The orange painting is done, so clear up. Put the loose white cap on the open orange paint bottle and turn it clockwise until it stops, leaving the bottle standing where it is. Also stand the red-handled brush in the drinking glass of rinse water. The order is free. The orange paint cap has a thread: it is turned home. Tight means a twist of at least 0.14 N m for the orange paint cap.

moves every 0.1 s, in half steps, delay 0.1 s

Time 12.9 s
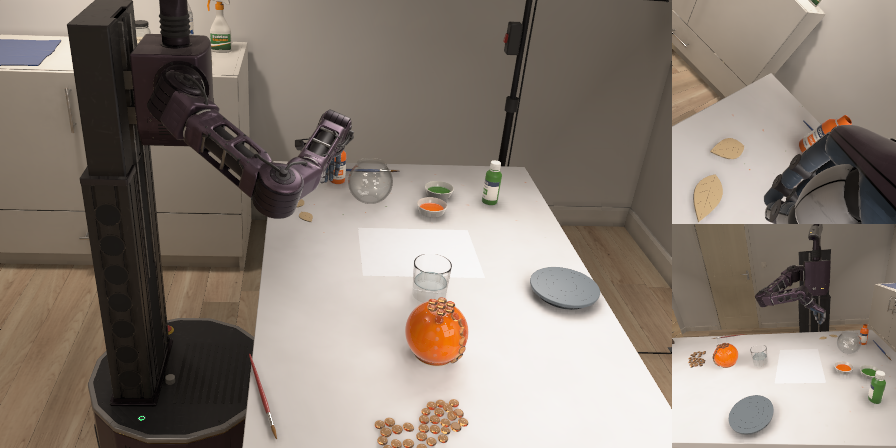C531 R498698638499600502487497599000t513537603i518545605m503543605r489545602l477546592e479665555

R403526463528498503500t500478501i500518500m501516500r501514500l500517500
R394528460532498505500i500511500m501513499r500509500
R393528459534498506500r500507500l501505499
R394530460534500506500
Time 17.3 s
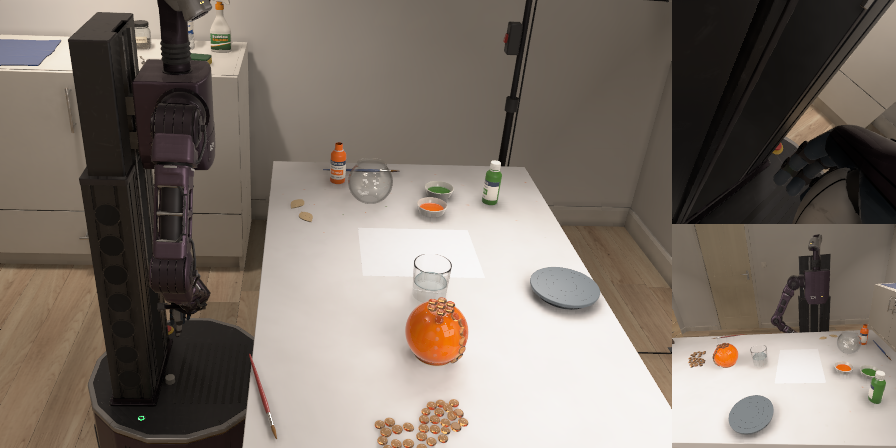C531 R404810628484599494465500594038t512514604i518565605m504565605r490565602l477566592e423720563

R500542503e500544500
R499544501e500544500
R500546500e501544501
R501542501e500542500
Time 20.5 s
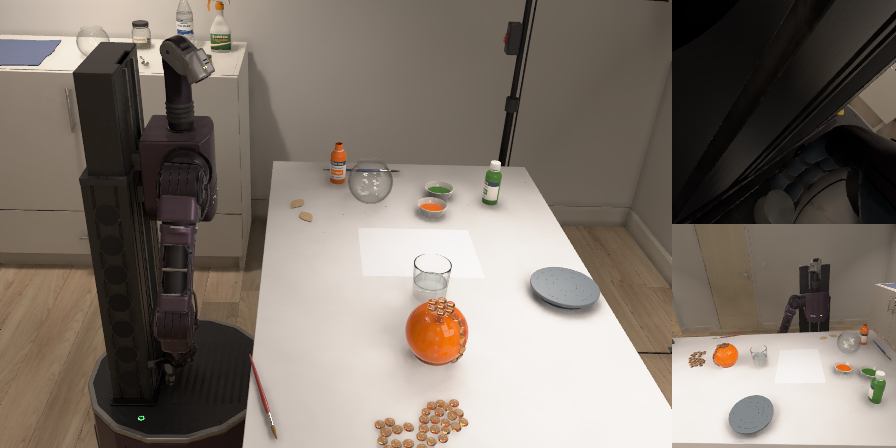C531 R397854628492600496462500592026t513520604i518558605m504559605r490558602l477559592e420758570

Rt500504500i500495500m500496500r500494500l500495500
Rt500499500i500499500m500498500r500494500l500495500
Rt501505499i499497499m499500500r500498500l500497500
Rt501511497i499495498m500499499
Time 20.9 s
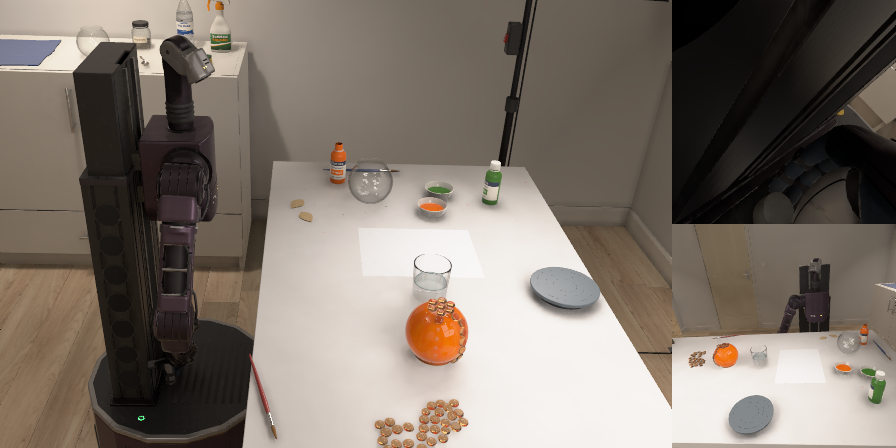C531 R397854628492600496462500592023t512520605i518555606m504556605r490550603l476553592e420758570

Rt501515496i500493498m500498499
Ri500493498
Ri500492498m500496499r500499500
Ri499491498
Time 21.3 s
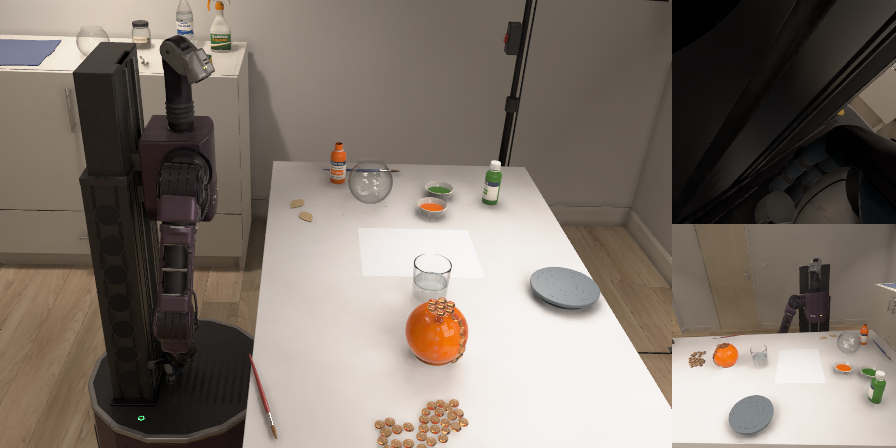C531 R397854628492600496462500592020t513523604i518555605m503557605r490551603l476552592e420758570

hold
Rt501507498i499494498
R501496501
R511482500499502501500m501497499
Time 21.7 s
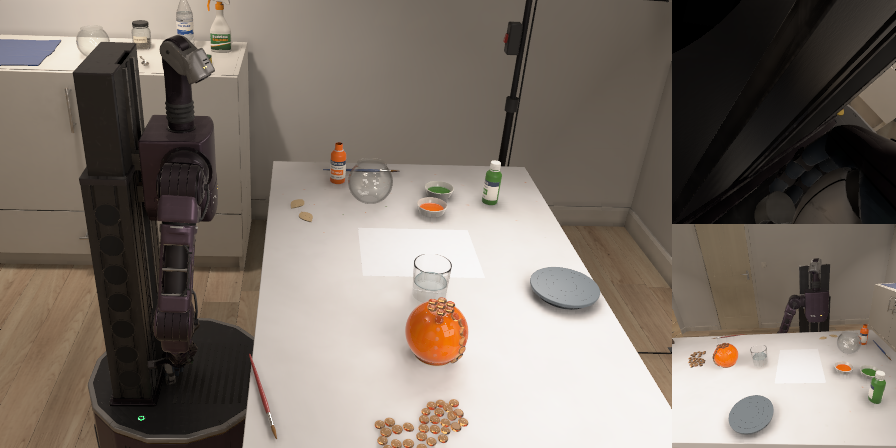C531 R397854628492600496461500592020t513523604i518555605m503556605r490550603l476552592e420758570

R525466498499504504500t500509498
R540448498503506506500
R550436496507508504500
R547432496511508506500t501511498i500494499m500497499
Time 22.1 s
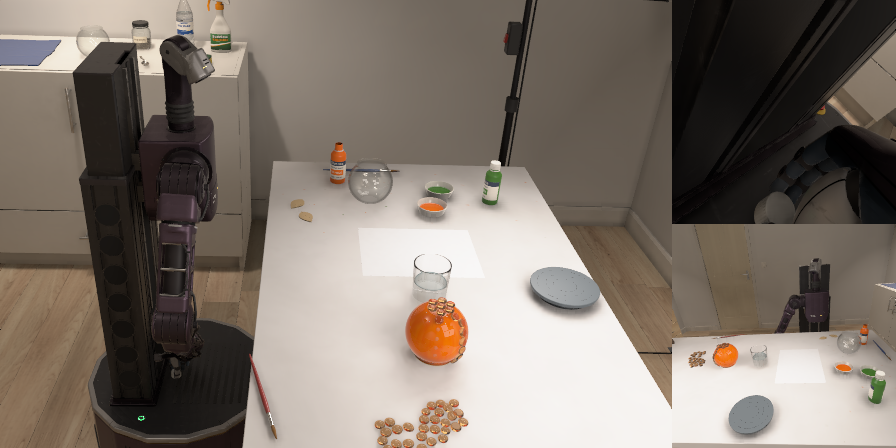C531 R402846628489599497464499593020t512522604i517555605m504556605r490550603l476552592e420756564

R541438496514506506500t501512497i500493498
R533448496515506504500t501513497i500492498m500496499
R524460496513506504500
R514478500
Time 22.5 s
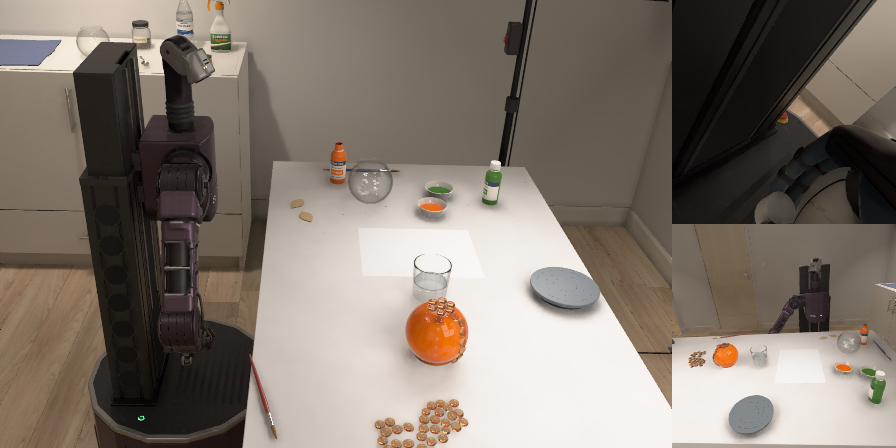C531 R410834627486599507469489594020t512523604i518555605m504557605r490550603l476552592e427750555

R507492502503500500500t501510497i499493498
Rt501507498i499494498
R500500500
Rm500497499
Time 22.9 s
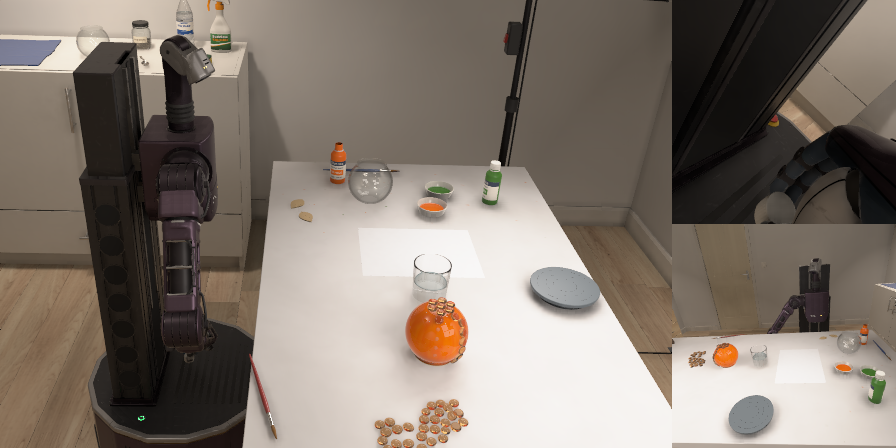C531 R411832627486599509470487594020t512522604i518554605m504556605r490550603l476552592e429748553

R499494501t501509498i500495499
R499484501e497484500
R500472500e499470501
R501462501e500458503
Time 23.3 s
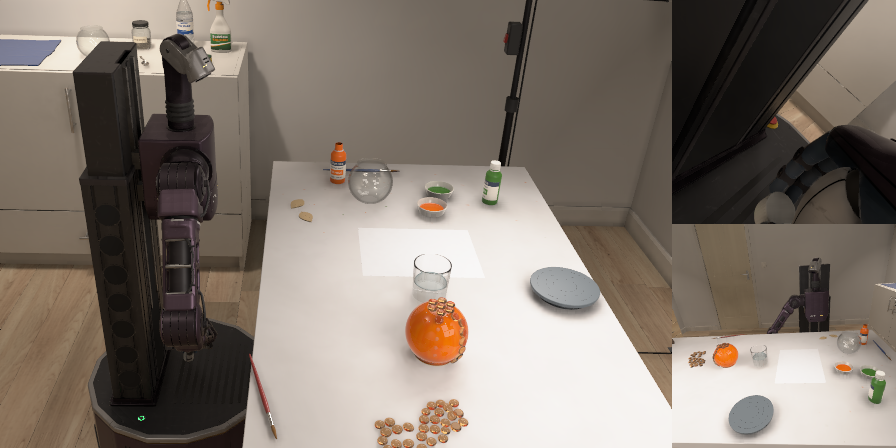C531 R411830627486599509469487594020t512522604i518555605m503556605r490550603l476552592e428747553

R501452501e499454499
R499444501e497450494
R499446501e497452494
R500450500e497454497
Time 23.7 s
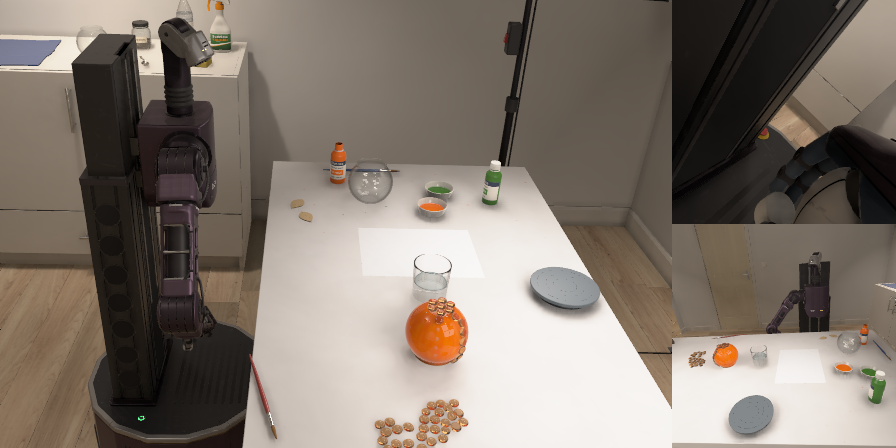C531 R411820627486599510470487594020t512522604i518555605m503556605r490550603l476552592e428738552

R500454500e500454500
R501456501e501454501
R501456501e501454501
R501454501e501454499
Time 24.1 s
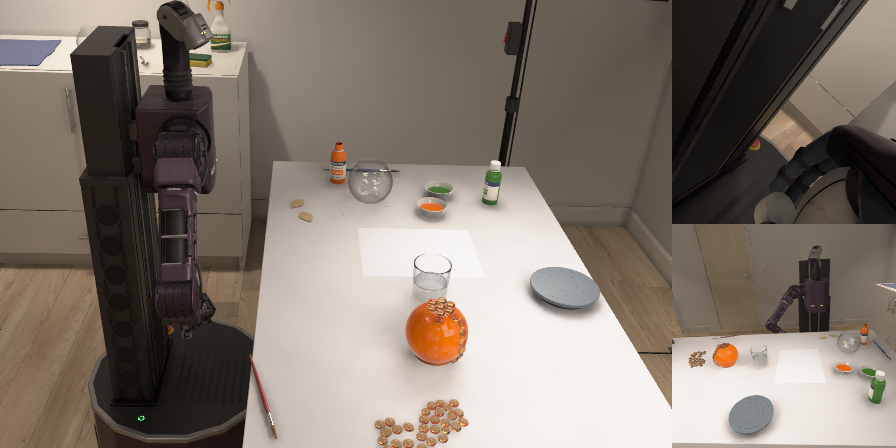C531 R411811627486599509470487594020t512522604i518555605m503556605r490550603l476552592e428728552

R500454500e500454497
R500454500e500456497
R500458500e500458500
R501458501e501458501
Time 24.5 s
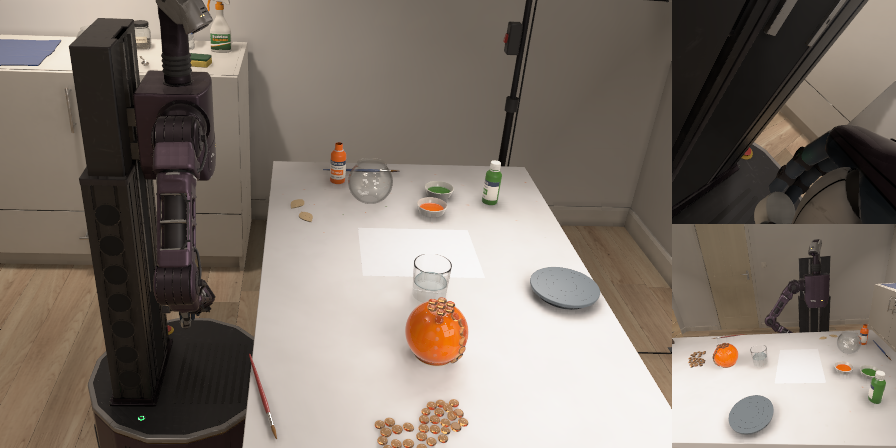C531 R411801627486599509469487594020t512522604i518555605m503556605r490550603l476552592e428719552

R500460503e501458501
R500456503e500456500
R501456501e500456500
R500456500e500456500
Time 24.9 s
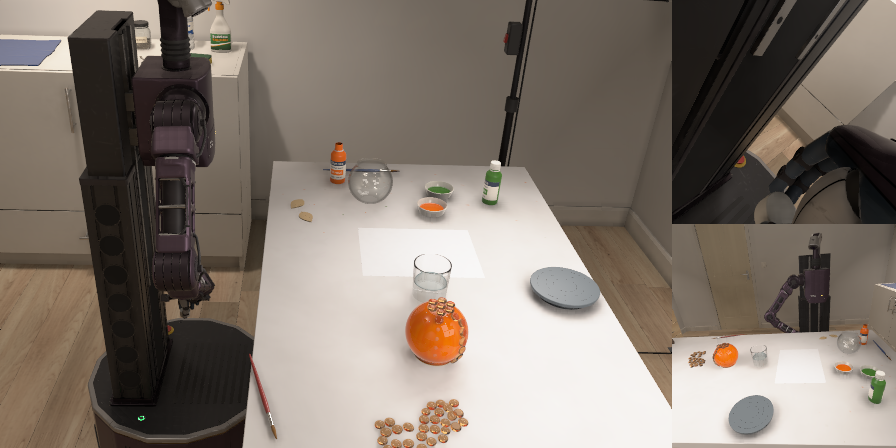C531 R411792627486599509469487594020t512522604i518555605m503556605r490550603l476552592e428711552

R500456500e500456500
R500460500e503456503
R501468501e507460507
R500480503e506474506
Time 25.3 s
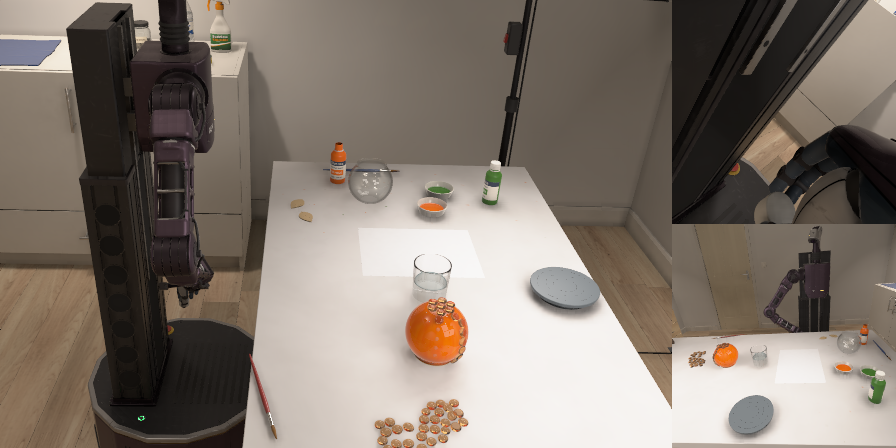C531 R411784627486599509470487594020t512522604i518555605m503556605r490550603l476552592e428702552

Re501490501
hold
hold
hold
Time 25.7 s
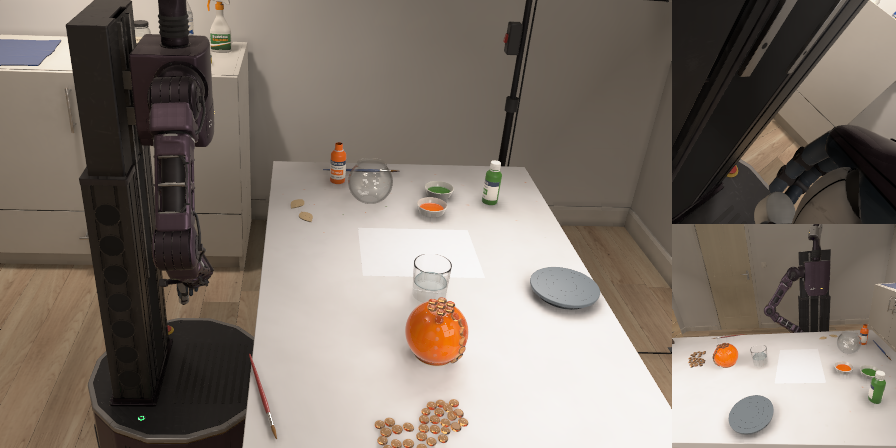C531 R411782627486599509469487594020t512522604i518555605m503556605r490550603l476552592e428698553

R503494500501502501500
R514474497510504502500m500496498
R528450492520504500500
R540426486527506502500e529450452
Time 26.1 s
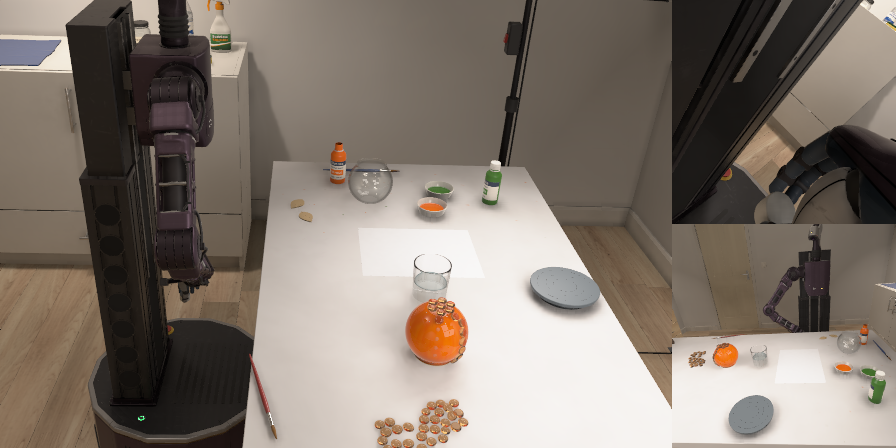C531 R413779627486598514471482594020t512522604i518555605m503556605r490550603l476552592e430697551

R547412485531508503500t501510498i499494499e497444445
R548400487533508502500t501512497i499493498e475442443
R550396488531508500500m500496499e474444447
R551394489528508500500e481442454
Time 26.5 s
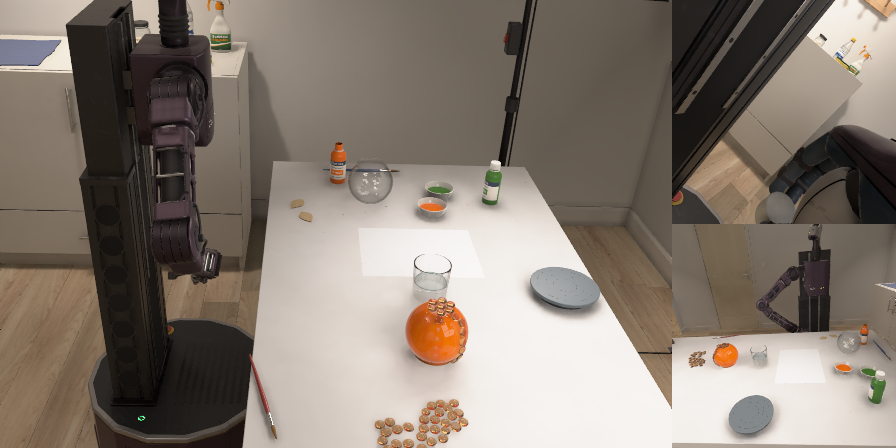C531 R422761624486593535476463590020t513523604i517554606m503556605r490550603l476552592e432687541

R551396489524508502500i500493498e491442462
R551394492521506502500m501495498e501440463
R548394492516506502500
R548394495511506500500
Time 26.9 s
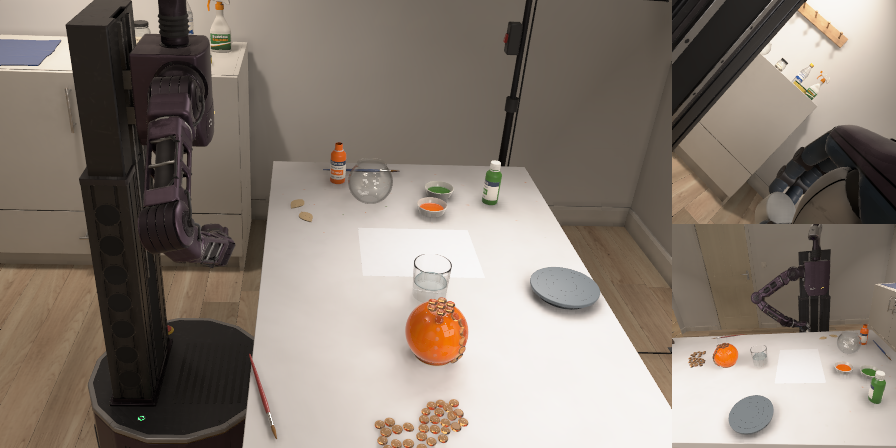C531 R432740622488586549481449584020t513523604i518554605m503556605r490550603l476552592e430675533

R551394501507504502500
R555398514
R560404525500500500500
R566414542496498499500
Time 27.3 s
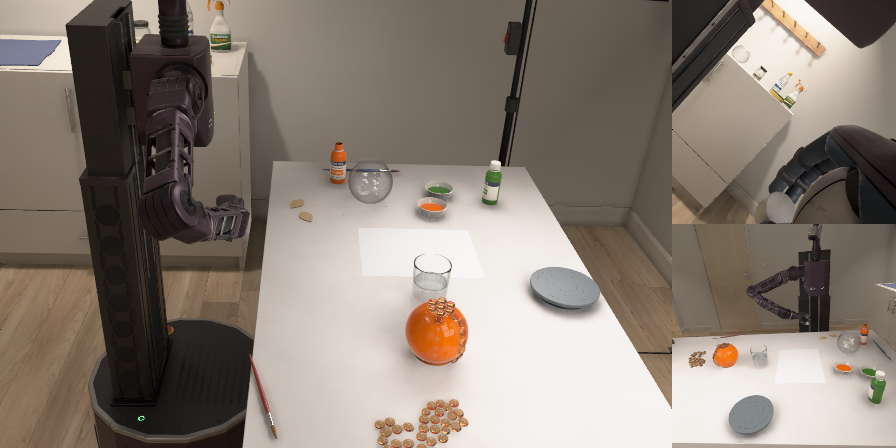C531 R443718622488584552483446583020t513523604i518554605m504556605r490550603l476552592e433663528

R571424556493496498500
R574440570489492497500t501510498m500496499
R574454579486492497500t500509499i499495499
R574464587483490497500t500510498i499494499e621538578
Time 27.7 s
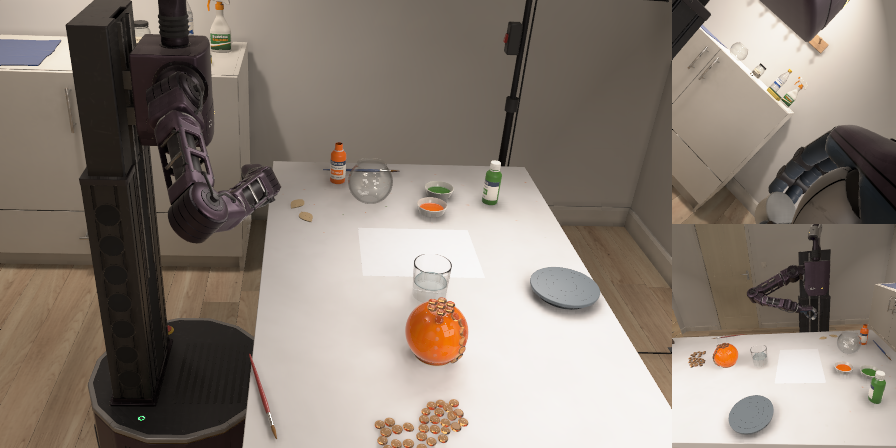C531 R457704634488588546478452585020t513523604i518554605m504556605r490550603l476552592e445666532

R574470590480490497500t501512497i499493498
R572472592479490495500
R572472592480490494500m500495498
R572472592482488495500
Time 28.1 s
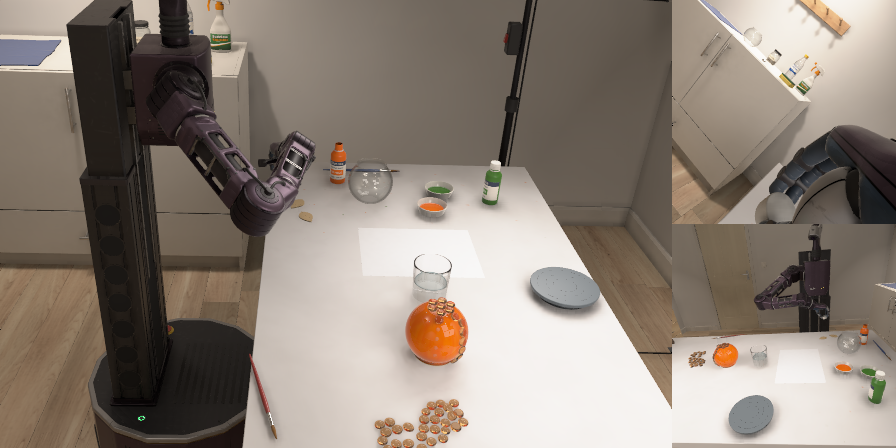C531 R472699651487594533470465589019t513523605i517554606m503556605r490550603l476552592e470672550

R571474590482488495500i500493498
R569474592482490495500
R569474592480490494500e566450620
R569474592480488494500e555440622
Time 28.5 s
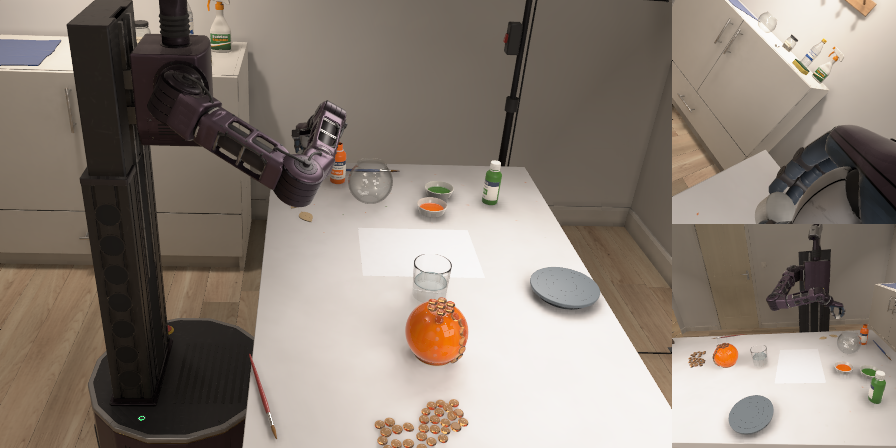C531 R487694669487597519462477590019t513523605i518554606m503556605r490550603l476552592e489668574

R571476590480488494500e541440628
R565484587483490494500e525442623
R561494583483490494500t500512497e511440620
R551506573486492494500e500448612
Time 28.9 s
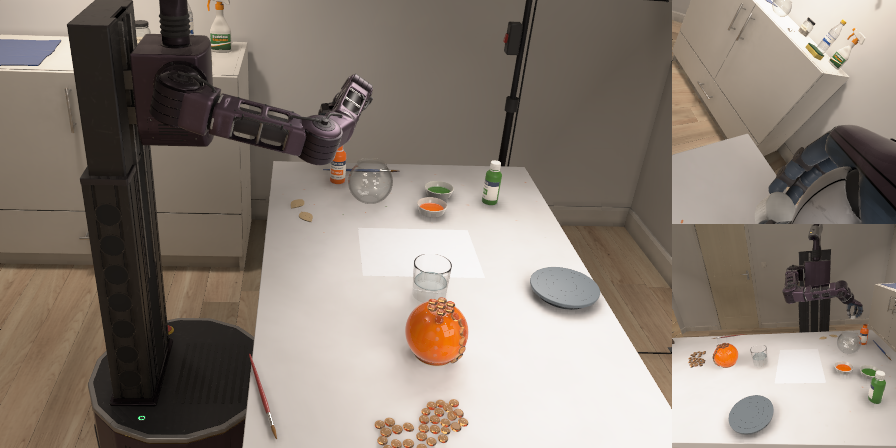C531 R502690686489599504454491588019t513523605i518554606m503556605r490550603l476552592e498656600

R540518561490494496500e490460599
R529524547493496496500e486472583
R522524534496496496500e482484562
R511516517497498497500
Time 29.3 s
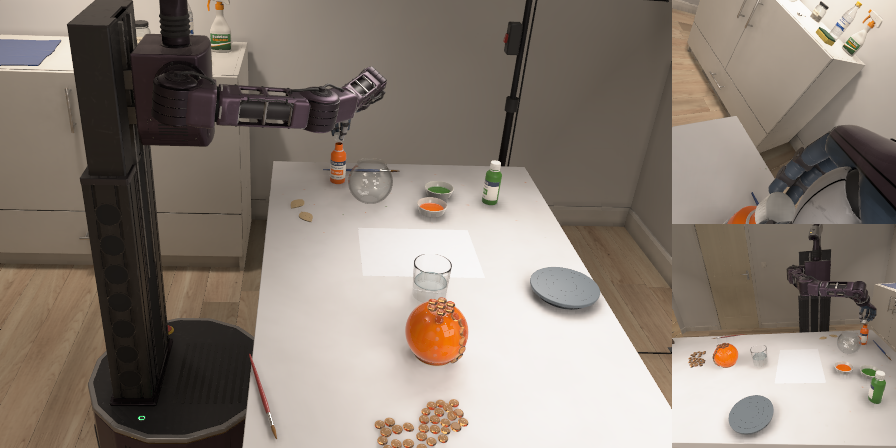C531 R510693698491599496450499587019t513523605i518554606m503556605r490550603l476552592e496647621

hold
R500502500
hold
hold
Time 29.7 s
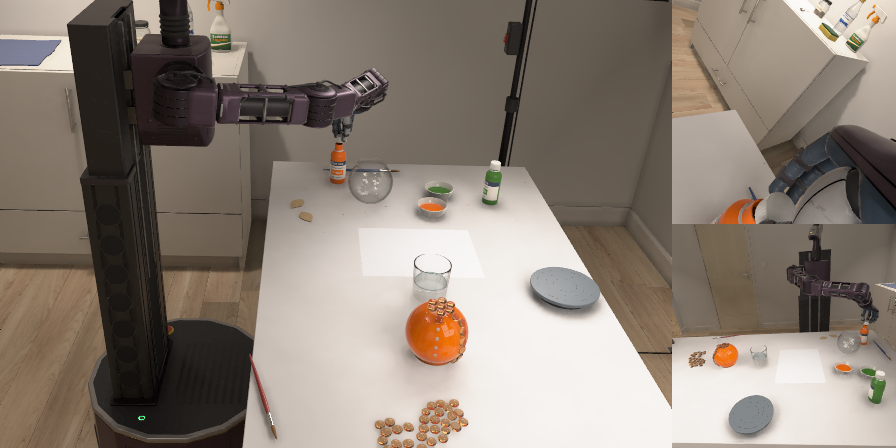C531 R511695699491600495449500586019t513523605i518554606m503556605r490550603l476552592e495647626

hold
Rt499512497
R497498500
R496498499
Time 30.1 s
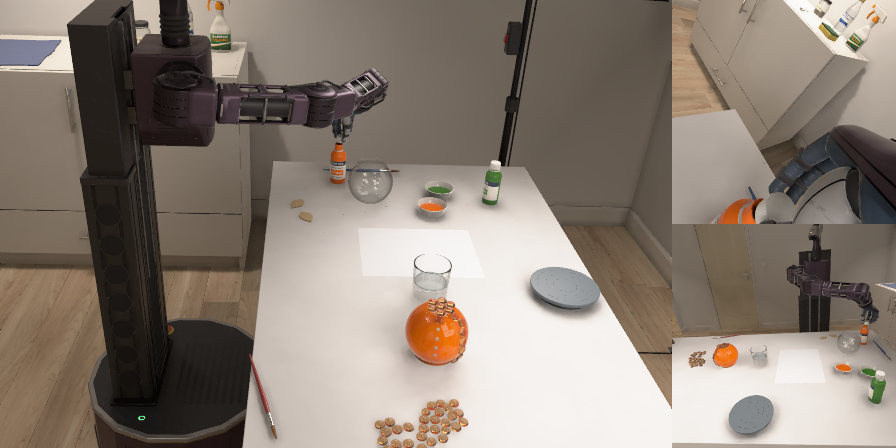C531 R511695699491600495449500586019t512523605i518554605m503556605r490550603l476552592e495647626

hold
hold
hold
hold
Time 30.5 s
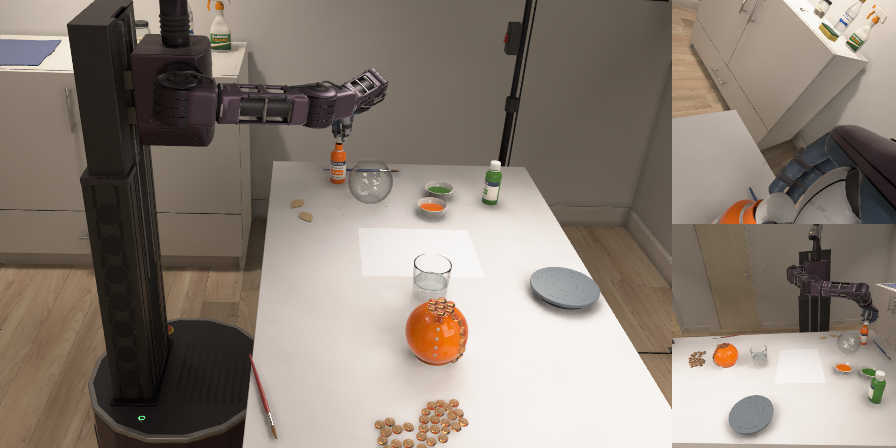C531 R511695699492600495449500586019t511523605i518554605m503556605r490550603l476552592e495647626

R493502501
R489504503
R489504503
R494504503
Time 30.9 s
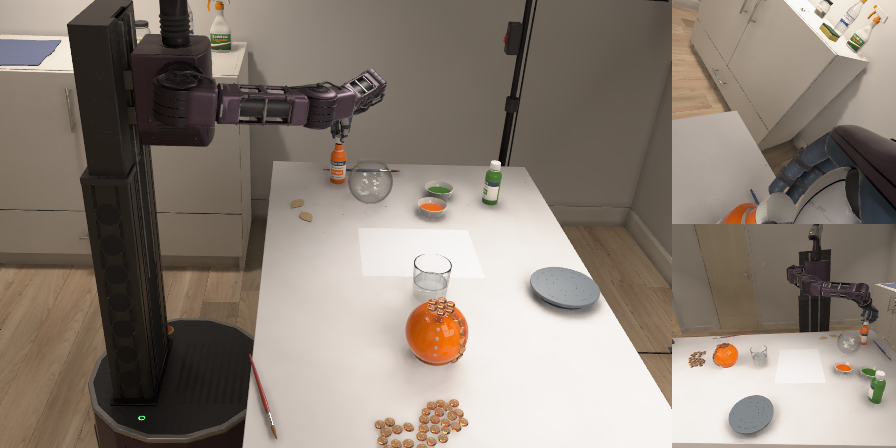C531 R509695699492600495449500586019t511523605i518554605m503556605r490550603l476552592e495647625

R497506500
R497506500t501512497
R497506500
R499508501
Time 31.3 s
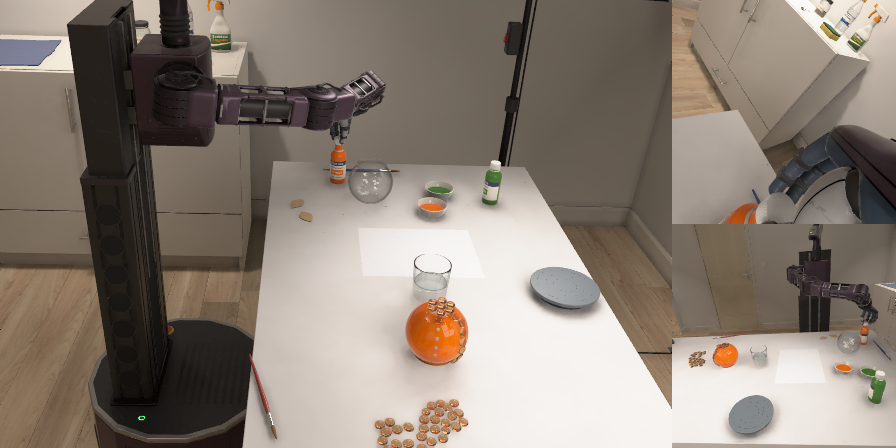C531 R509697699492600495449500586019t511523605i518554605m503556605r490550603l476552592e495648625

R499510501
R497512500
R497512500
R499512499
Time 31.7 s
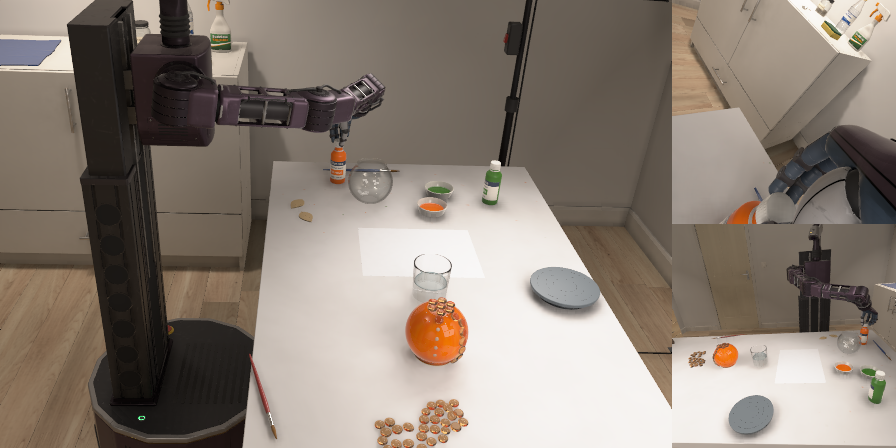C531 R509699699491600495449500586019t512523605i518554605m503556605r490550603l476552592e495649626

R499508501
R499506501
R499498501
Rt502512496m501496499
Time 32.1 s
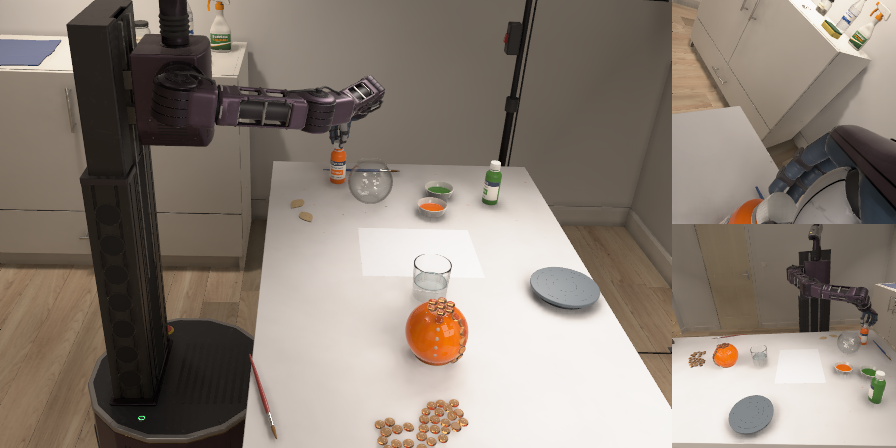C531 R509700699491600495450500586019t512523605i518554605m503556604r490550603l476552592e494650626

hold
hold
R499500499
hold
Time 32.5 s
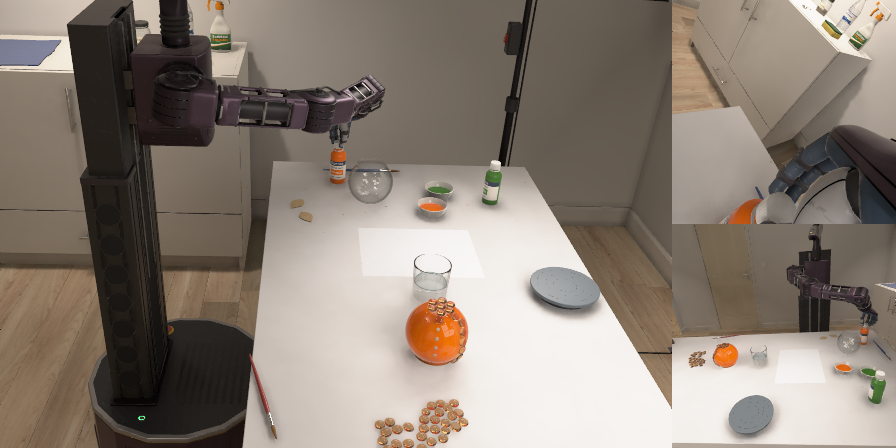C531 R509699699491600495449500586019t512523604i518554605m504556605r490550603l476552592e494650626

R497504500t502517495i499491497m500494498
R499510501t502520494i499489497
R499514501t502522493i499488496m500493498
R500516500t503524491i499487496m500492498
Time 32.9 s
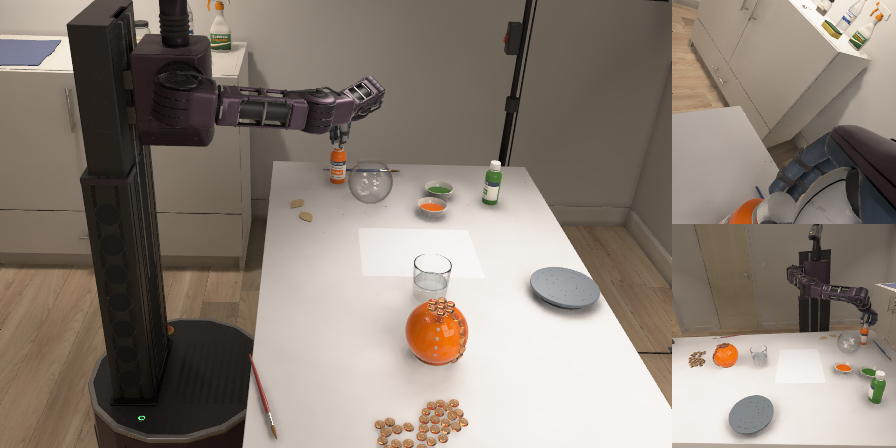C531 R509700699491600496449499586018t512523604i518553605m503556604r490550603l476552592e494650626

R500514500500508500500t503527489i499486495m501491497
R499514501500524500500t503528488i499485494
R499514501499536499500
R499514501497542500500
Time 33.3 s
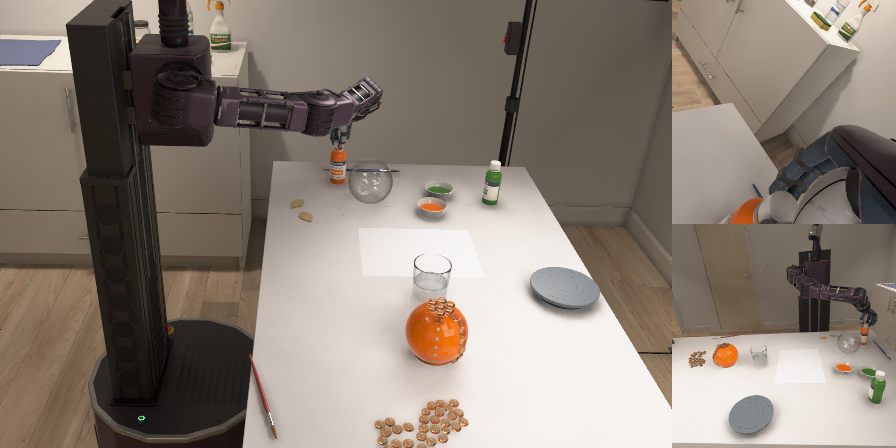C531 R509700699491600497459499591017t512524604i518553605m504556604r490550603l476552592e495650623

R499514501499542501500
R500516503500542500500
R500514503500540500500
R500514500499542501500
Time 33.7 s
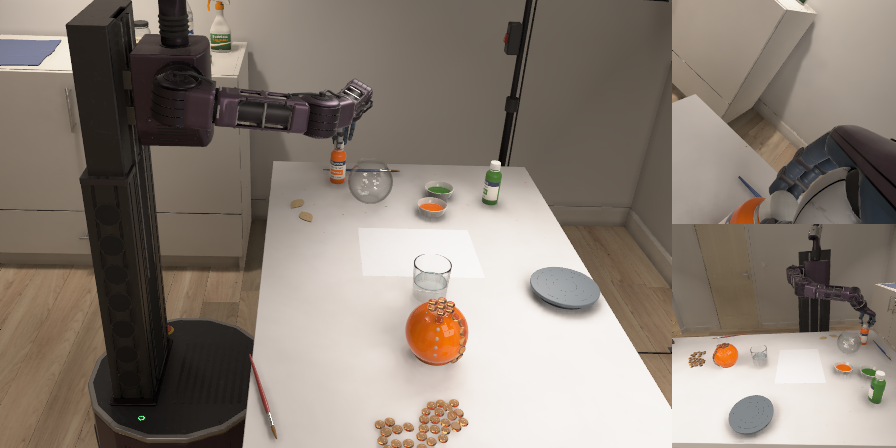C531 R509700700491600499486499599017t512524604i518553605m504556604r490550603l476552592e497649616

R499516501499542501500
R500516503499542501500
R499514501499540501500
R500516500499542501500
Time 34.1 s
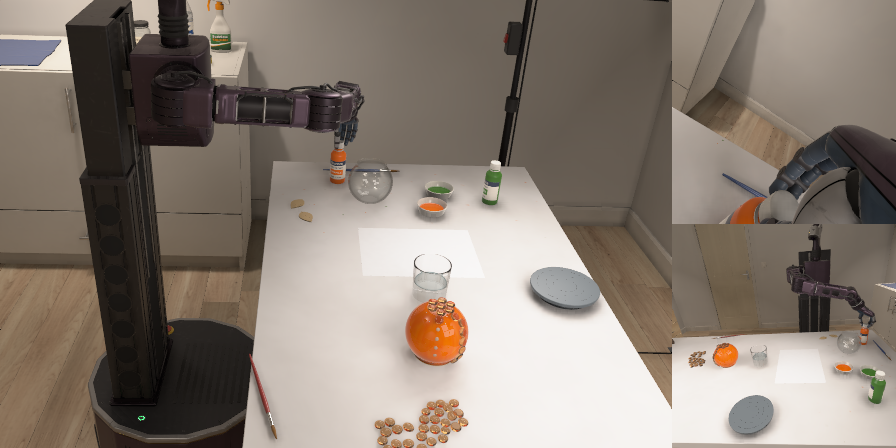C531 R509700700491600502515499599017t512525604i518553605m504556604r490550603l476552592e499644613

R501516501500542500500
R500516503499542501500
R499516501499542501500
R500516500499542501500
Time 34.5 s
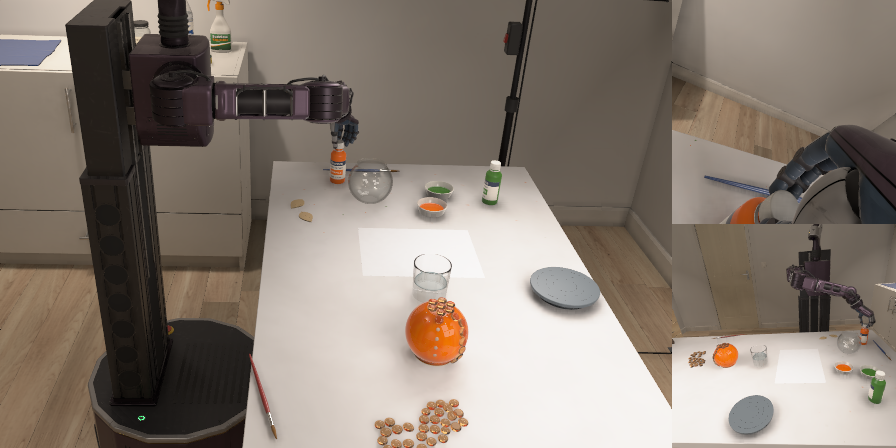C531 R509700700492600505543499590017t512525604i518553605m504556604r490550603l476552592e499639612

R501516501499542501500
R500516503499542501500
R501516501499542501500
R501516501499542501500
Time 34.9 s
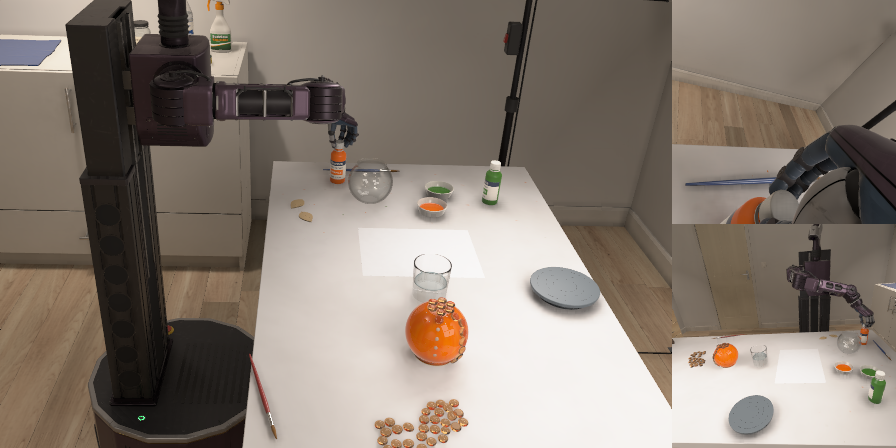C531 R509700701493600507567499574017t512525604i518553605m504556604r490550603l476552592e499640614

R501516501499542501500
R500516500499542501500
R500516500499542501500
R501516501497542500500
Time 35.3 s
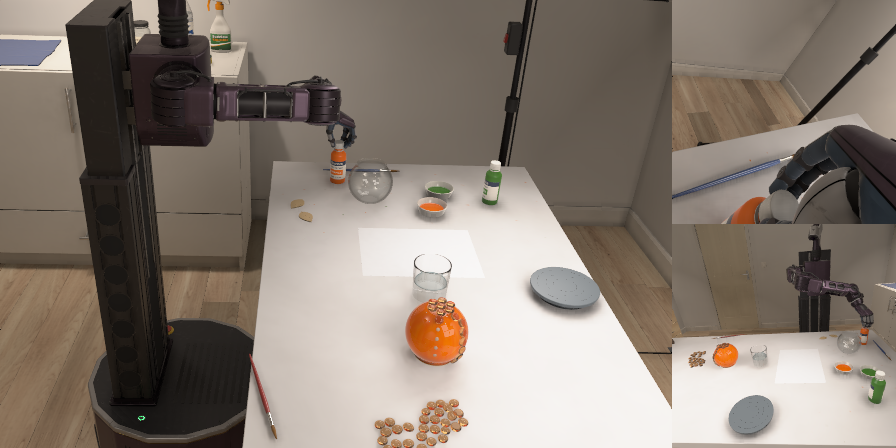C531 R509700701496599509585499552017t512525604i518554605m504557604r490550603l476552592e498642617

R501518501497542500500
R500516500499542501500
R500516500499542501500m500492498
R501516501499542501500
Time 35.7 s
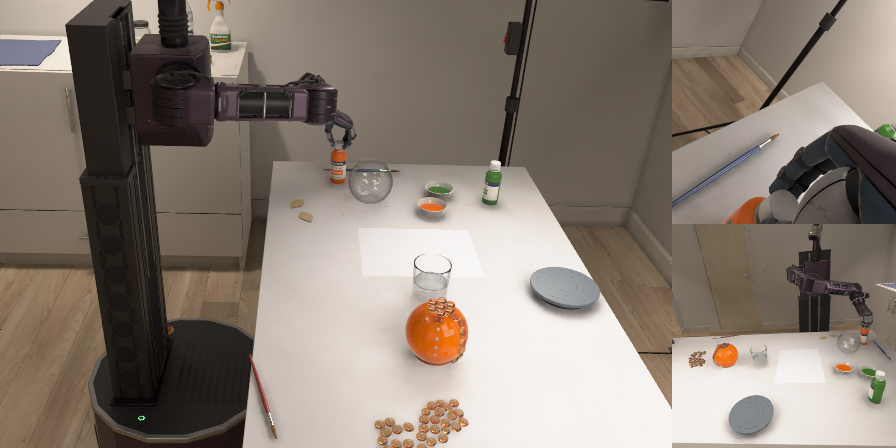C531 R509701701498599510597499526017t512525604i518553605m504557604r490550603l476552592e496644623

R500516500499534501500
hold
hold
hold
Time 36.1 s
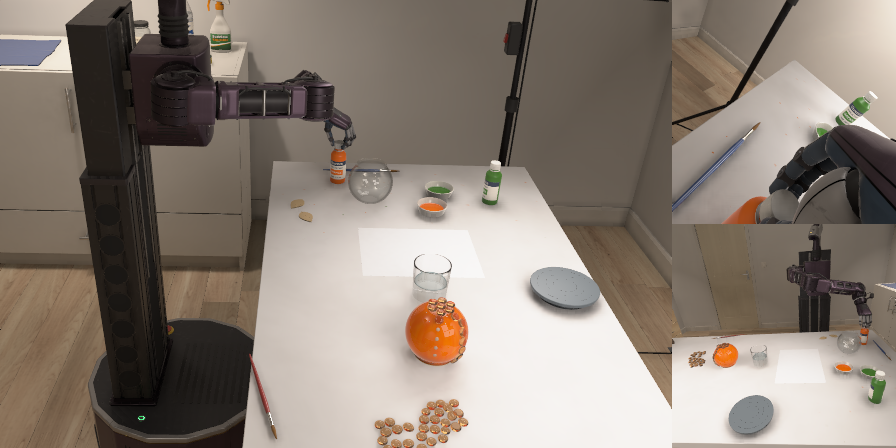C531 R510701701500599510600499508017t512525603i518554605m503557604r490550603l476552592e494644628

R500506500e500484503
R500500500t503521492i499488496m500493498e500480506
R500500500t501507498i500496499m500497499
Rt500499500i500501500m500501500r500501500l500501500
